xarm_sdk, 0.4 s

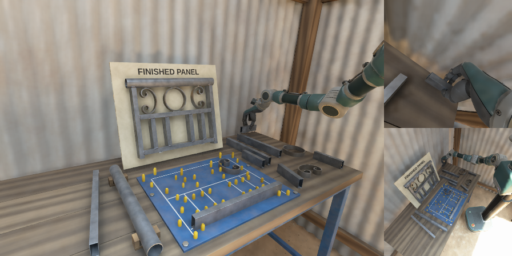R 497 -670 53, 0 0 -100, 84 -55 0, 13, tips 16 32 124, 24 60 125, 6 59 126, -9 40 61, -20 39 55. Base. Camera 354 538 400, 37 -88 -30, -92 -39 3
arm.set_servo_cartesian([497.4, -670.1, 52.8, -179.8, 0.1, 56.8])
arm.set_gripper_position(111)
arm.move_thumb(15.6, 32.1, 124.4)
arm.move_index(24.0, 59.9, 125.4)
arm.move_middle(6.1, 59.5, 125.7)
arm.move_ring(-9.4, 40.1, 60.6)
arm.move_little(-20.4, 39.0, 54.6)
base.move(0.0, 0.0, 0.0)

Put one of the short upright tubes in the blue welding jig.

arm.set_servo_cartesian([492.3, -619.0, 89.1, -180.3, -0.1, 64.2])
arm.set_gripper_position(0)
arm.move_thumb(17.2, 47.5, 118.9)
arm.move_index(22.7, 52.0, 122.8)
arm.move_middle(5.6, 50.8, 121.9)
arm.move_ring(-9.4, 40.1, 57.6)
arm.move_little(-20.4, 39.0, 52.6)
